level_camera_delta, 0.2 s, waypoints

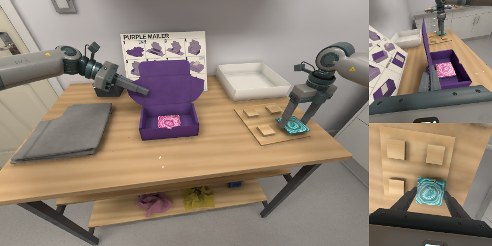R 436 425 466, 0 100 0, 98 0 20, 89. L -155 324 543, 86 50 10, 12 0 -99, 2. Base. Camera 461, 0 67 74, 100 0 0

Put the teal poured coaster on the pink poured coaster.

R495472500500501500490 L500500500501501501498 B501500500
